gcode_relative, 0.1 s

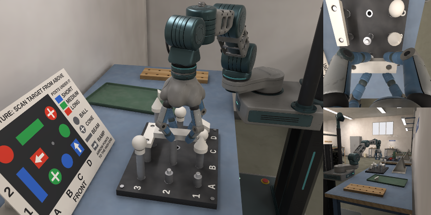R 360 559 168, 0 -1 -100, -70 71 -1, 45, tips 0 -32 157, 32 0 157, 0 32 157, -32 0 157. Base. Camera 296 1174 571, 16 -87 -47, -98 -18 0

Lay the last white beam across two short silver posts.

G91 G1 X-6.9 Y8.3 Z-19.1 A0.1 B-0.2 C0.2 S30.2
